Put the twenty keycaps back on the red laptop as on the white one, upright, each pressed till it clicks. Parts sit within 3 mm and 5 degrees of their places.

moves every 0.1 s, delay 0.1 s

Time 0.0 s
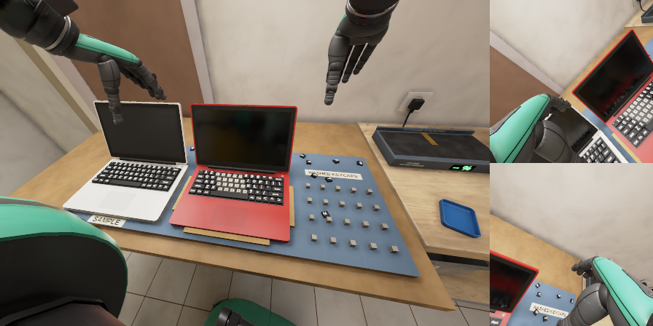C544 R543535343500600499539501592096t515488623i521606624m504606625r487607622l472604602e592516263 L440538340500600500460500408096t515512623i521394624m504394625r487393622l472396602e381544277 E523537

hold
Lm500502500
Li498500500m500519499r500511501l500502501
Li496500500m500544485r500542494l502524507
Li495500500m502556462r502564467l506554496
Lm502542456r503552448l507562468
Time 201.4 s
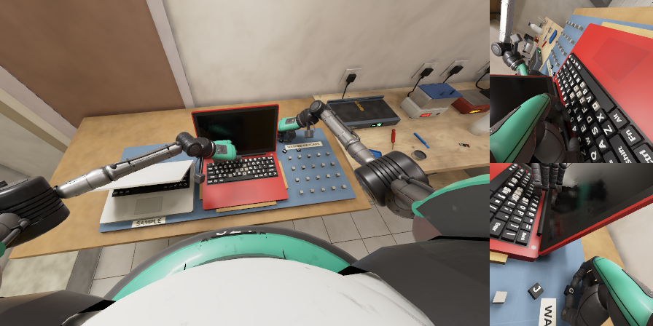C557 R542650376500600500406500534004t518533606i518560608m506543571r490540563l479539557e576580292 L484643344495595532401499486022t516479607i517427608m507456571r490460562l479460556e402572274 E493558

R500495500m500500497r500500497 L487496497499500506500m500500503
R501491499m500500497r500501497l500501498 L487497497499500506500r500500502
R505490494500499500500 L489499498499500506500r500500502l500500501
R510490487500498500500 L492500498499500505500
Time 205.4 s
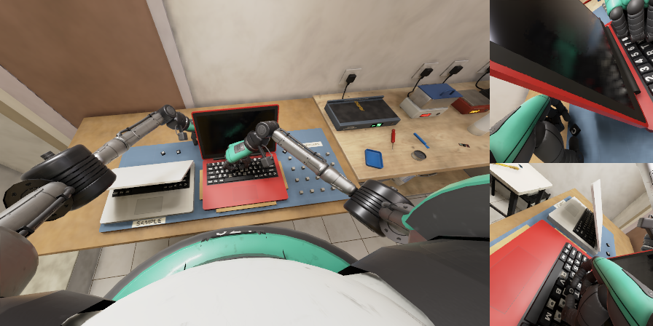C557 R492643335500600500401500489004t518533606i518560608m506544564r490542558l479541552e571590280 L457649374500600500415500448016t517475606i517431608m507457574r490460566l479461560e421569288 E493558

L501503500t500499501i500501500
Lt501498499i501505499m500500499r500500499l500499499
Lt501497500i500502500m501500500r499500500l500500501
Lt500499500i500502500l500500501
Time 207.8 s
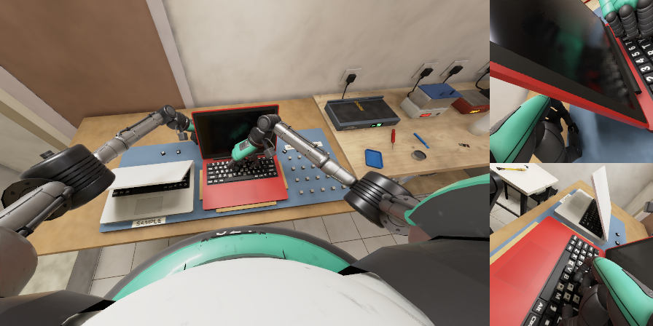C557 R500643335513599489401512489027t516517607i516576608m506544574r490541566l479539560e571588284 L457649374500600500415500447004t518468607i518440608m507457566r490460559l479461554e420569288 E493558

R500515499 L475487477500504500500
R501518499 L470485472499505500500r499499499l500499499
R503518499 L469483469499505500500
R504513499i498506506 L472482468499505500500
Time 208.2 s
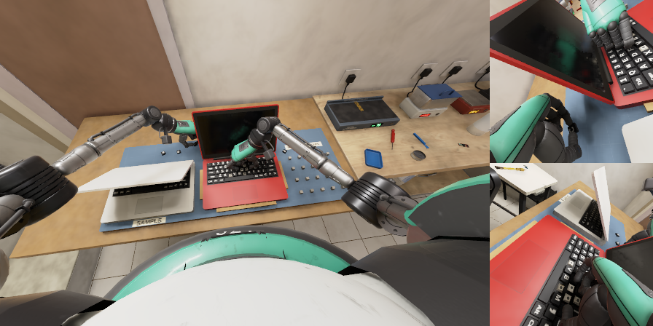C557 R499646336511599490401510489025t516517607i518572603m506544574r490541566l479539560e570588284 L448644367500600501413500451005t518468606i518440608m507456565r490459558l478460553e406567282 E493558

R504501499i498507506 L478481465499506500500
R506488499i497508507 L485479464499507499500
R515482499500504498500 L499478463499508499500e473485475
R526481500501508500500i499503502 L514478464499509500500e480485482
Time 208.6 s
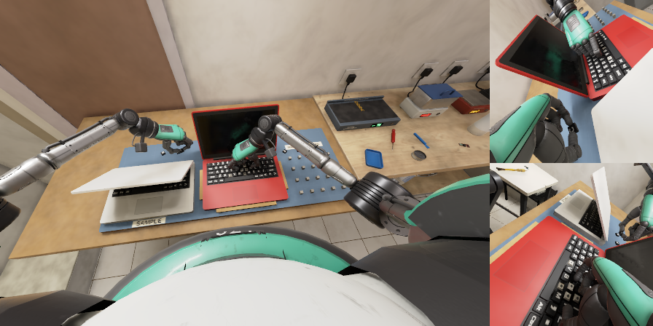C557 R501643335512599489401511489028t516518607i515579610m506544574r490541566l479539560e572588283 L438635350500600501409500460005t518468606i518440608m507456565r490459558l478459552e391563268 E493558

R542484502502513501500i500498498 L528480468499509500500
R553485505503516502500i501496497 L537483474499509500500
R559489508503518503500 L543488483500509500500
R559494510503518503500 L546495490500509500500
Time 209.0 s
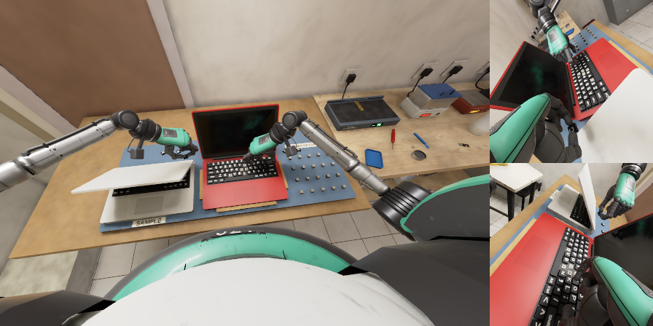C557 R518636337509599491401509508028t516517607i516577608m506544574r490541566l479539560e585586277 L449627338500600500404500471005t518468606i518440608m507456565r490459558l478459552e385559263 E493558

R558498514503519502500 L546503494499508500500
R555500518504519502500 L545510494499507499500
R551504526504519502500 L543517493500506499500
R545509533504519502500 L540522490500505500500e519512513
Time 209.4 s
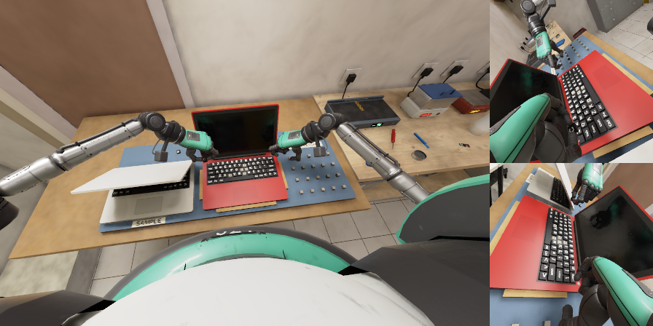C557 R538635341503600493405505532027t516517607i516576607m506544574r490541566l479539560e599582267 L466628335500600500402500481005t518468606i518440608m507456565r490459558l478459552e391562269 E493558

R528516538504519501500 L536524488500504500500
R508521537504517500500 L532523489501504500500
R489522528503512500500 L526521490500503500500
R481519516502507500500 L519515493500502500500
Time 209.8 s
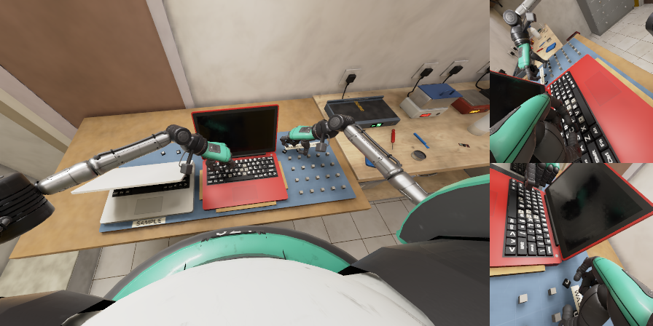C557 R550642357500600498418501557027t516517607i516576607m506544574r490541566l479539560e598583267 L482638330500600500401500488005t518468606i518440608m507456565r490459558l478459552e398568273 E493558

R484511506 L510509495t499499499i501506497r500499500
hold
hold
R499500499501500500500
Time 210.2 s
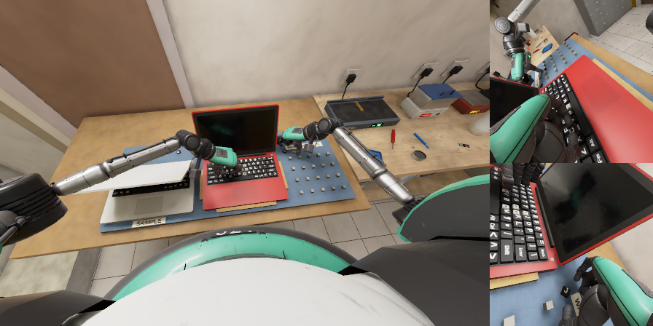C557 R545646360500600500420500560027t516517607i516576607m506544574r490541566l479539560e593586270 L486642329500600500401500489005t517468607i518441608m507456565r490458558l478459552e402571275 E493558

hold
hold
R498505501500499500500t501506500i501495500 L503504501500502500500
R496511503t501511500i501489500 L506509502500504500500
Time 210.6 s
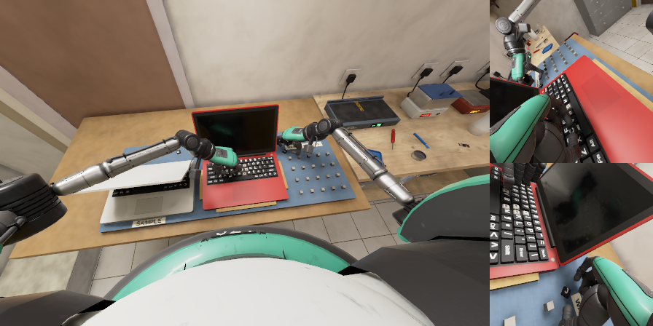C557 R545646360500600500420500560027t516518607i516576607m506544574r490541566l479539560e593586270 L486642329500600500401500489005t517469607i518441608m507456565r490458558l478459552e402571274 E493558

R497512502i501491500 L506510502
R499509501t500501499i500499499m500500499r500500499l500500499 L502507501
R500504500t499494500i500499500m499500500r500499500l501500500 L500503500
Rt500499500i500497500
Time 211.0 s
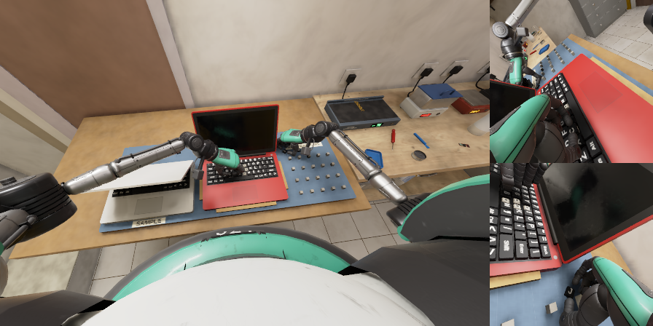C557 R544650361500600500420500559013t517527606i517567607m506544574r490541566l478539559e590587270 L488645329500600500400500493005t517469607i518441608m507456565r490458558l478459552e405572276 E493558

Rr500500501
Rt501504500
Rt501504500i500498500m501500500
Rt500502500i500499500
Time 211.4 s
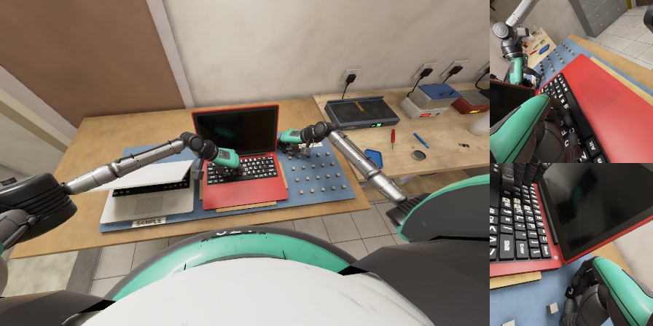C557 R544651361500600500420500559013t517526607i517565608m506543574r490540566l479539560e590587271 L488645329500600500400500492005t517469607i518441608m507456565r490458558l478459552e405572276 E493558

Rt500502499i500497499m500500499r500500499l500500499
Rt500503500i500496500m500500501l500499500 Lt500499499i501503499
R501500500t500504500i500495500 Lt500499500i500501500
Rt500504500m500500501 L500500500t500501500i500499500
Rt500503500i500495500 Lt500502500i500498500
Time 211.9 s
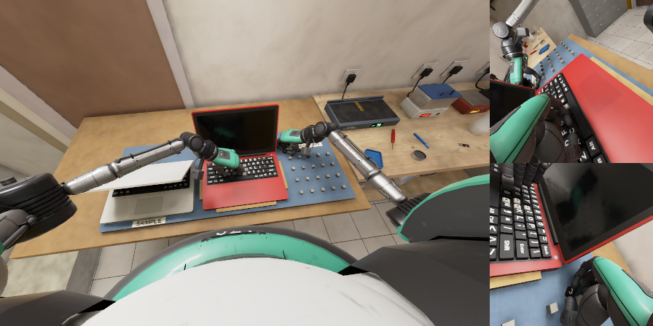C557 R544651361500600500420500559007t517530606i518561608m506543574r490540566l479539559e590587271 L488645329500600500400500492005t517469607i519441608m507456565r490458558l478459552e405572276 E493558

Rt500503500i500495500l500501500 Lt500503500i500497500
Rt500499499i500499499 Lt500504500i499496500
Rt501502498i501497498m500500497r500500498l500501498 L499499500t499508500i498488500m500501503r500501502l500501502
Ri501497497r500500497l501500497 L498497500t498512501i497482499m500500506r500503503l500501504
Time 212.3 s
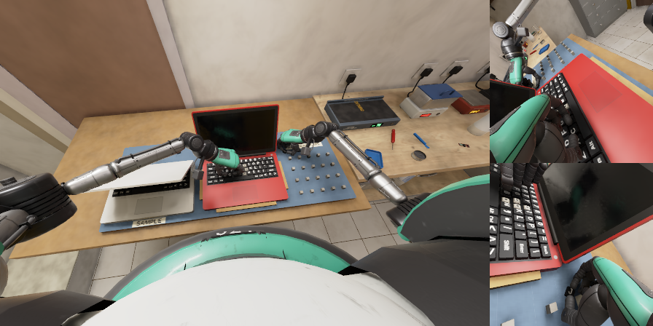C557 R544650361500600500420500559004t517531607i518559609m506543575r490540566l479539559e590587271 L488645329500600500400500492009t517471607i518439608m507456565r490458558l478459552e405572276 E493558

Rt501504498i501496498m500500497l501500497 L495496500498500502500t498510501m500500506r500501506l500501503
Rm500500497r500500497l501500498 L491495499495500504500t499505499i499494500m500500506
Rm500500497r500500497l500500498 L488495499494500505500t500501499l501500502
Rm500500497l500500498 L486497499493499505500t501500499r500500502
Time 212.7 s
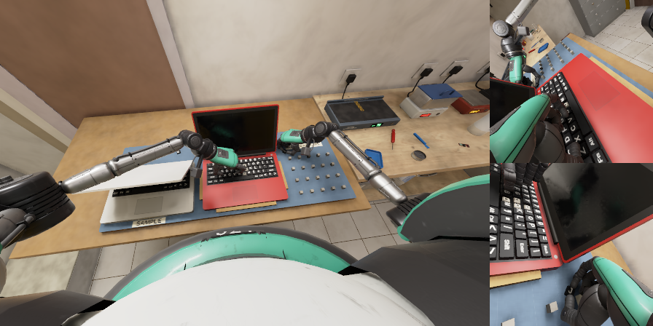C557 R544651361500600500420500559004t518532606i519560608m506543571r490540563l479539557e590587271 L486644329498600498400498492029t515483608i516422607m507456571r490460562l478460555e404571276 E493558

Rm500500497r500500497l500500498 L487499499494499505500i500501500r500500502
L489500499495499505500l500500502
R500497500m500500497r500501498l500501498 L493501499496500503500m499500501
R500493500 L497502499
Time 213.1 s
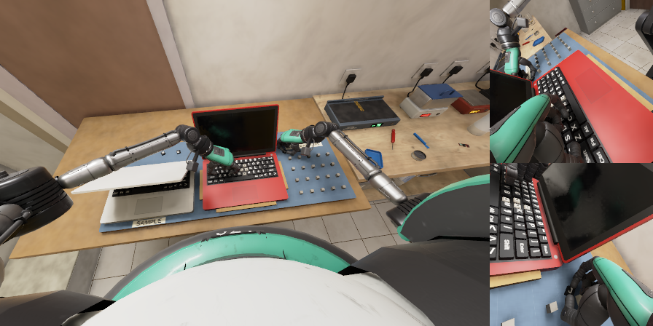C557 R544651361500600500420500559004t518532606i519560608m506543567r490540559l479540554e590587271 L480643329490599489401489492028t516483607i516423608m507457574r490459565l479460558e404569278 E493558

R503490499500501500500 L500505500
R508488497500504500500m500501499r500501499l500501499 L500510500l501501501
R511486494500508500500 L500514499
R513483489500512500500 L498518499
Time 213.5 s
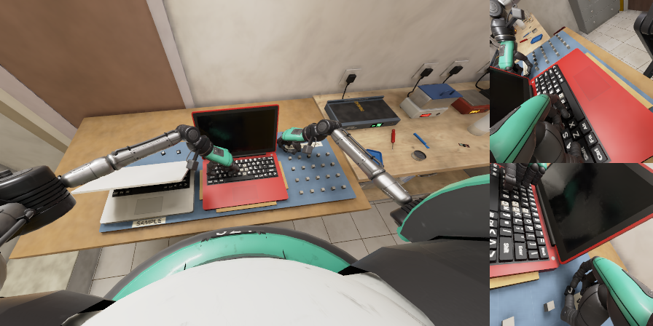C557 R545647360500600500421500561004t518532606i519560608m506543565r490541558l478541553e593586270 L480645329490599487401489492027t516483607i516425606m506457574r490459566l478460559e405570278 E493558

R510482484500514500500 L497519498i499498504
R504484478499514500500 Li499496506
R496488476499513500500 L496509498i498495507
R490491476499512500500 L496495498499500503500t500499500i498494507e494493502
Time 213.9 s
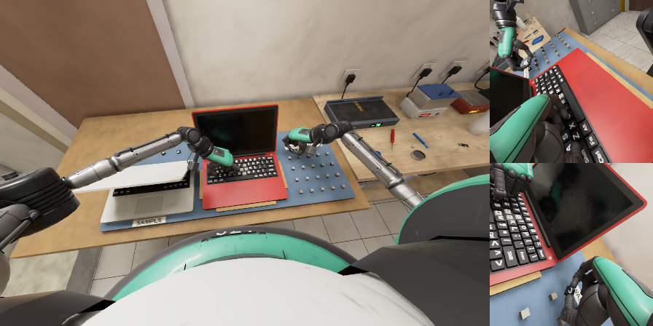C557 R549640354500600501433499574004t518532606i519560608m506544564r490541557l478541552e599585262 L481646330492599488401491492026t516483607i517427603m506457574r490459566l479461559e406571279 E493558

R484493479500512500500 L492482500500499503500i498493507
R479495481500511500500 L486474506501497501500i499494505
R474496484500511500500 L477467512502495499500i500500499
R471498486500510500500 L466463514502493499500i501503497
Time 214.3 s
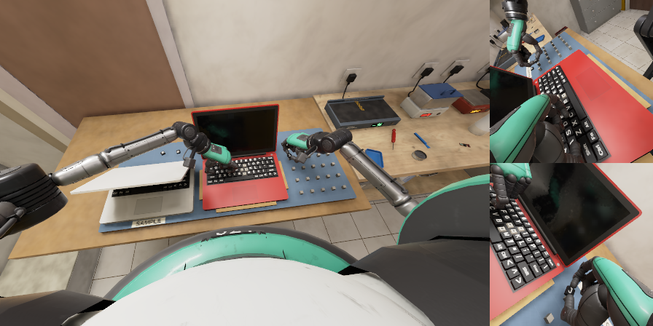C557 R544637344500600500447500585004t518532606i519560608m506544564r490541557l478541552e600586251 L478639329490599488401489491029t516482607i515421611m506457574r490459566l479461559e402567277 E493558

R470500489500510500500 L457464513502492498500
R469501492500509500500 L448472510503490498500
R469501493500509500500 L443487508503488498500
R469501493500509500500 L442501510503487498500
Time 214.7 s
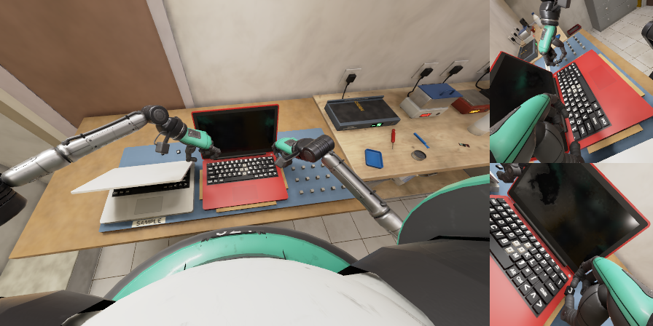C557 R532637340500600500459500591004t518532606i519560608m506544564r490541557l478541552e591593249 L462626335494599490403492479027t516482607i516423608m506457574r490459566l479461559e391560271 E493558

R469502493500509500500t499503499r499501500 L444513516503487498500e487494483
R469502494500509500500 L447521522503487499500
R470503495500509500500 L450525528504487499500
R470505495500509500500 L453527529504487499500
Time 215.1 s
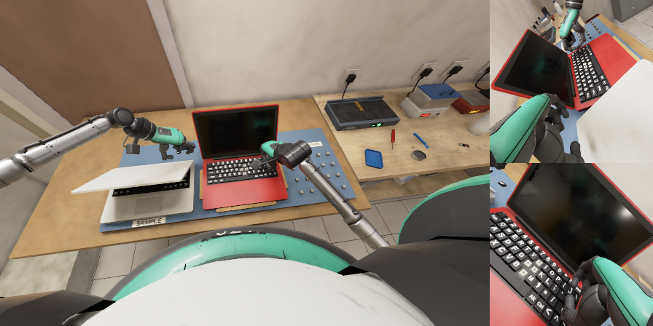C557 R520637338500600501471499596004t518532607i519560608m506544564r490542557l478541552e579598248 L439630342498600494408496461027t516482607i516423608m506457574r490459566l479461559e385558264 E493558

R470506494500509500500 L454527529503488500500
R472507494500509500500 L456526527503488500500
R476507495500507500500e484503506 L463524523503490500500
R482507496500505499500e493500509 L471520518503492500500
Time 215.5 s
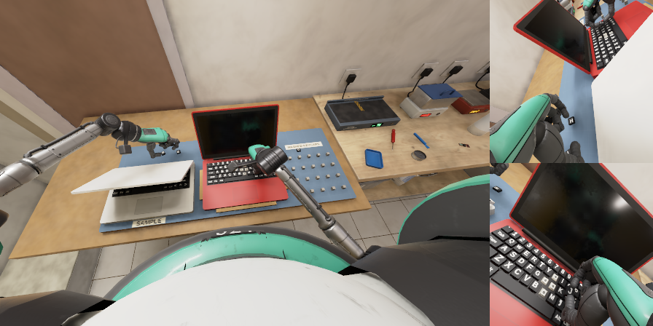C557 R508640335500600500484500599004t517532607i519560608m506544564r490542558l478541552e567602247 L420641353500600498416499446027t516482607i516423608m506457574r490459566l479461559e389563266 E493558

R489505498500503500500e496500506 L482514512502495500500
R495502499500502500500e496500501 L492506506501497501500
hold
R500499499500500500500
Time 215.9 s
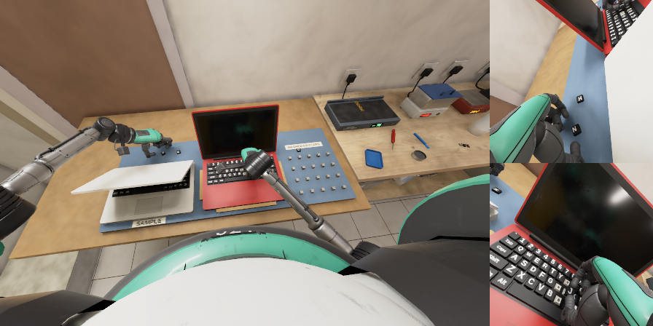C557 R502642334500600500489500599004t517532607i519560608m506544564r490542558l478541552e564602249 L412647359501600500421500439027t516482607i516423608m506457574r490459566l479461559e394566270 E493558

hold
R501501501 L500501500t500497500i500503500
R501504503 L501505502t501492500i501509500
R501506504 L502509503500501500500t501491500i501507500
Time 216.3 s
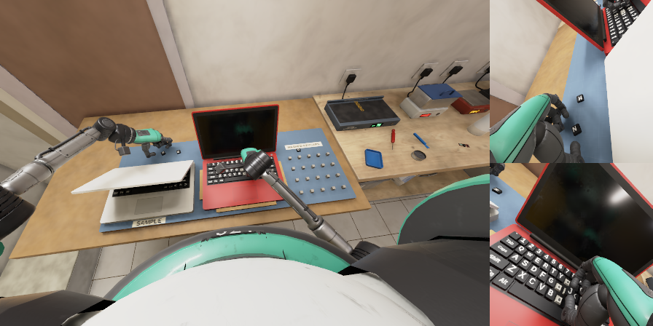C557 R502642334500600500489500599004t517532607i519560608m506544564r490542558l478541552e564602249 L412647359500600500421500439026t516482607i516424608m506457574r490459566l479461559e394566270 E493558

R500507503 L502510502t500498499i500502499m501500499r500500499l500500499
R500506501 L501508501t499504500i500502500m501500500r500500501l500499500
R500504500 Lt500499500i500505500
Lt501498500i501505500r500500501l500500501
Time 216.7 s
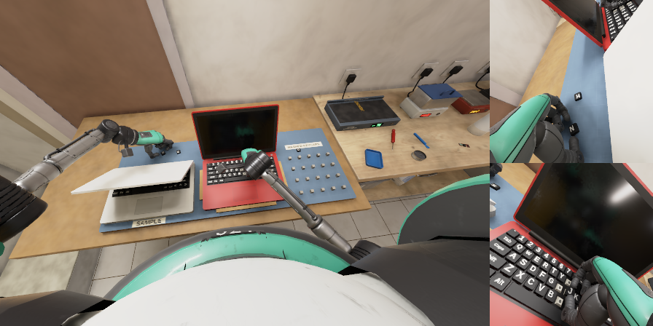C557 R502645335500600500489500599004t517532607i519560608m506544564r490542558l478541552e564602249 L412651359500600500420500439018t517476606i517430608m506457574r490459565l479461559e397567272 E493558

L500500499t501496500i501504500
Lt500496500i500502500
L500500500t500496500
hold
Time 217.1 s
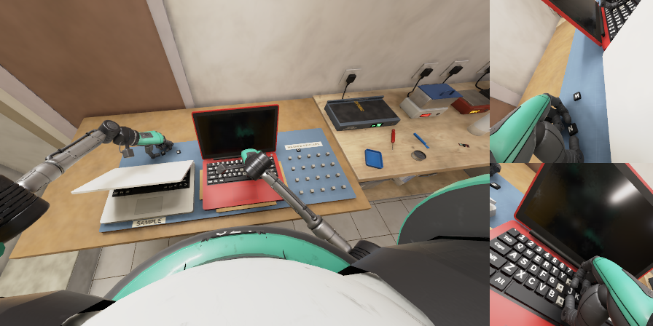C557 R502645336500600500489500599004t517532607i519560608m506544564r490542558l478541552e564602249 L413651359500600500420500439013t517474607i518435608m507457574r490459566l478461560e397568272 E493558

Lt500500499i500502499r500500499l500500499
Rt500502499i500497499 Lt501499499i501505499m500500497r500500497l501500497
R500499500t500501500i500499500
Rt500499500i500501500 Lt500497501i500504501m499500501r500500501l500500501
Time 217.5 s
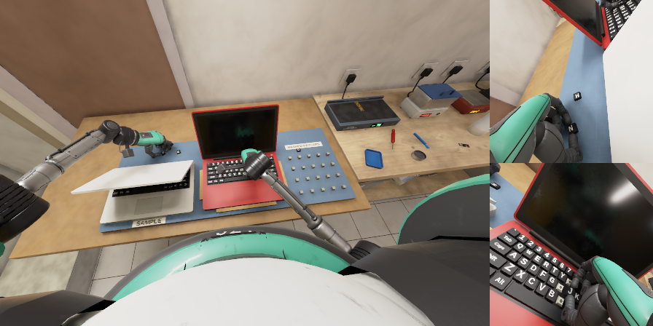C557 R502645335500600500489500599004t517532607i518560608m506544564r490542558l478541552e564602249 L412651360500600500420500439008t518471606i518439607m507457573r490459565l479461558e397568272 E493558

Rt500498500i500502500 Lt500496501i500504501l500500502
R500499500t500497500i500503500 Li500504501
Rt500496500i500505500m500500501r500500501l500500501 Lt500500499i500501499
R500498499t499492500i499509500m500499505r500498503l500500503 Lt500498498i501503498m500500499r500500499l500500499
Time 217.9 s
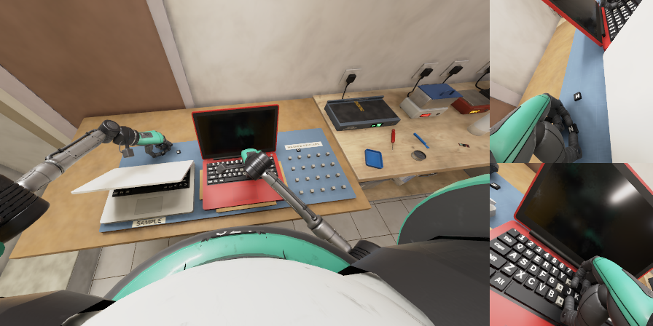C557 R502645336500600500489500599007t517530607i518561608m506544564r490542558l478541552e564602249 L412651360500600500420500439005t518469607i518441609m506457574r490460566l479461559e397568272 E493558

R500497498499500501500t499488501i498513499m500500506r501497504 Lt500497497i501504497m500500497r500500497l501500497
R501496495497500502500t498490501i498511499m500500506r501497504l501498505 Lt501496498
R502496491495500504500t499495499m500500505r500499503l501498503 Lm500500497r500500497
R502497488494500505500r500500502l500499502 Li501505498m500500497r500500497l501500498
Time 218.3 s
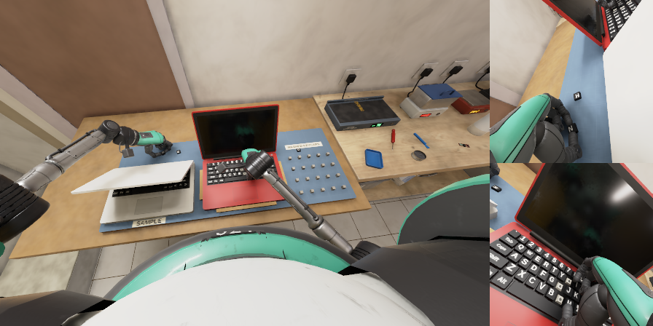C557 R502643334498600498489502599026t516518608i516575607m506544571r490539562l478540556e564602249 L412651360500600500420500439004t518468606i518441608m506457572r490460564l479461557e397568272 E493558

R501497486493500505500m500500502r500500502l500500502 L500500500t500497498m500500497l500500498
R501499487493500505500m500500501r500500502
R501500490495500504500 Lt499497498m500500497r500500497l500499498
R501501493496501503500r500501501 L500498500
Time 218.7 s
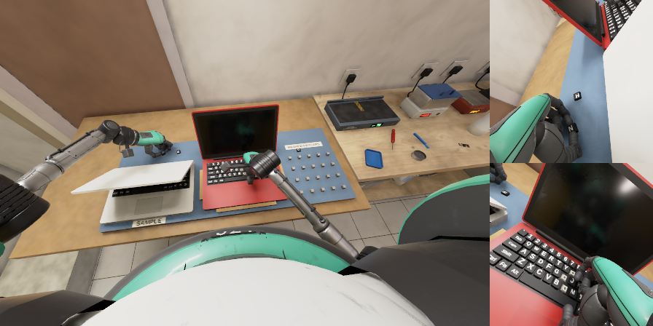C557 R503643329491599489489510599027t516518606i516576607m506543574r490539565l478539559e566602247 L412651360500600500420500439004t519468607i519441608m506457568r490460561l479461555e397568272 E493558

R500502497r500501501 L500494500
R500505499 L504488497500498500500m500499498r500499498l500499499
R500510500 L511484493500496500500
R500513499 L520480487500493500500
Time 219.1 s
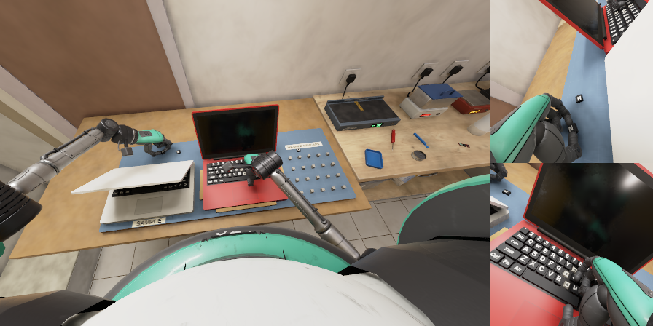C557 R503644327489598486489512599026t516518606i516576607m506543574r490540566l478540559e566602245 L413648359500600500422500438004t518468607i519440609m506456566r490459558l479459553e395567271 E493558

R500517498 L528476482500491500500e474482477
R500518497i499502503 L533473480500489500500r500499499l500500499
R500516497498499499500i499503505 L535473479500489499500
R500507496i498505507 L535474479500488499500
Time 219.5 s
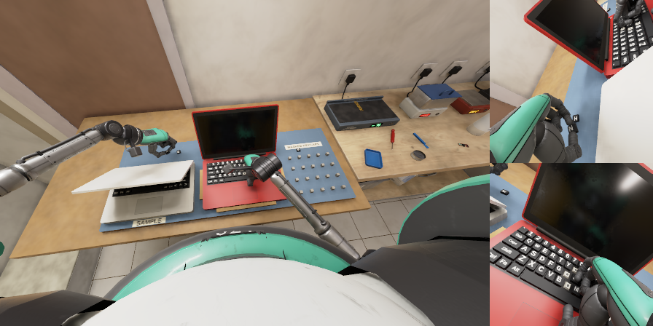C557 R502646329488599490490509599025t516518606i517573603m506543574r490540566l478540559e566602246 L424638352499600501430500428005t518468607i519440609m506456565r490458557l478459552e385560263 E493558

R500492496 L535475479499488499500
R506483498497496498500i498506507 L537476480499488499500
R515480505499489498500i499504504 L538477481499487499500
R527481511501481497500i500499499 L541480483500486500500
